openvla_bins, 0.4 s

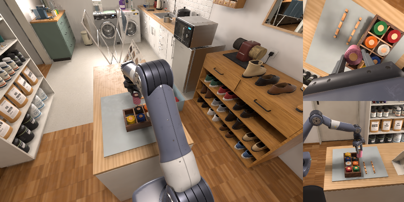R -101 -38 855, 8 59 81, 89 31 -32, 50. Base. Camera 749, 0 -71 -70

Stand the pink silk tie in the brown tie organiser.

94 158 101 128 132 131 101 128 128 128
